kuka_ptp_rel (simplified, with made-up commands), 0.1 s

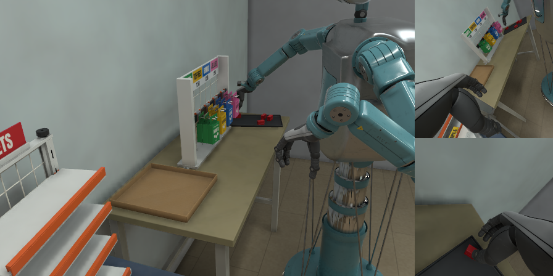R joints 68 74 -106 68 42 -30 113, 444 -658 74, 24 9 -97, 34 -94 0, 30, tips 15 24 124, 24 69 125, 6 69 125. L joints -21 45 53 129 91 -98 -35, 273 411 273, 0 0 -100, -71 71 0, 70, tips 15 -4 125, 24 -89 126, 7 -90 126. Torso joints 375. Base. Camera 410 1203 703, 10 -91 -40, -99 -10 -4

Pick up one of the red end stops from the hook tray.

R: PTP_REL {A1 -1.29, A2 -1.38, A3 -0.67, A4 -1.84, A5 -1.90, A6 1.64, A7 2.78}
R: GRIP(30.0)
L: PTP_REL {A1 -0.06, A2 -0.10, A3 0.03, A4 0.06, A5 -0.04, A6 0.00, A7 -0.06}
L: GRIP(70.0)
